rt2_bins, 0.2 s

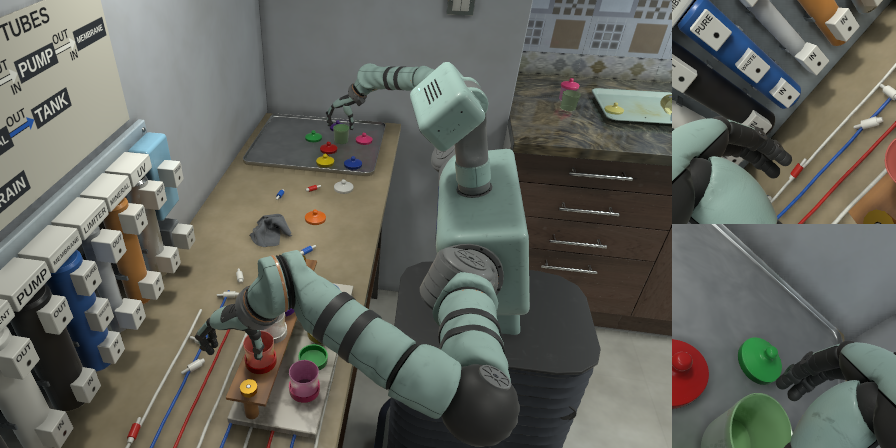R 464 -717 927, 0 0 -100, 97 -26 0, 65, tips 13 0 105, 20 78 106, 6 78 105. L 438 399 1063, 0 0 -100, -100 4 0, 64, tips 13 -1 105, 20 -77 105, 5 -78 105. Base. Camera 176 934 1727, 15 -80 -59, -98 -18 0

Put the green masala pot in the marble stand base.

0 128 128 120 128 128 128 105 128 132 128 128 125 128 128 125 128 128 128 128 128 128 128 51 128 128 128 128 128 128 128 128 128 128 128 128
